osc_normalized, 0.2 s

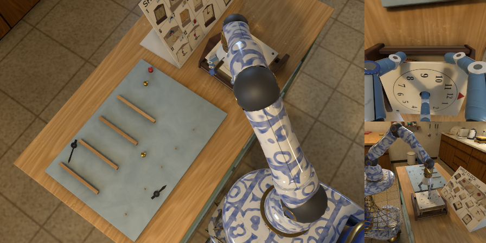R 454 -304 91, 0 -2 -100, 81 -59 1, 94, tips 0 -46 146, 39 24 146, -63 37 147. Base. Camera 210 279 1213, 22 -28 -93, -82 -57 -3

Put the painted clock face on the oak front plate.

[0.000, 0.000, 0.000, 0.000, 0.000, 0.000, -0.27, 0.000, 0.020, 0.002, -0.016, -0.018, 0.003, -0.006, 0.003, -0.005, 0.000, 0.000, 0.000]
